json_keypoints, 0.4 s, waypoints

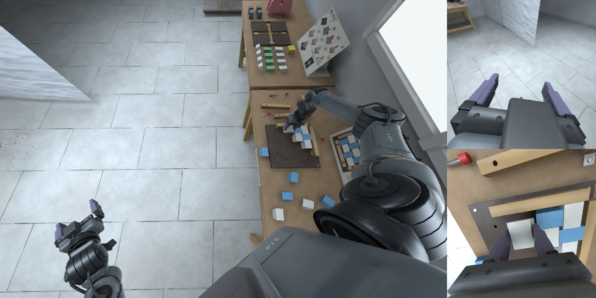R 335 -652 89, 0 0 -100, -57 -82 0, 48. L 485 391 356, 86 25 -44, 20 -97 -17, 94. Base. Head -36 69. Camera 205 -33 926, 29 -21 -93, -59 -81 0
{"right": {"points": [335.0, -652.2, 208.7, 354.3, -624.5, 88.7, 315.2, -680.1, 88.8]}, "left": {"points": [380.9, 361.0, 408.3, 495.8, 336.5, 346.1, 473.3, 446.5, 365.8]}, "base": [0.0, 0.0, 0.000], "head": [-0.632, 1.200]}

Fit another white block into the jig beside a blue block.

{"right": {"points": [336.5, -653.0, 198.7, 352.9, -629.5, 78.6, 319.9, -677.5, 78.9]}, "left": {"points": [381.1, 361.2, 408.8, 495.9, 336.7, 346.6, 473.1, 446.8, 365.6]}, "base": [-0.2, -0.2, 0.000]}
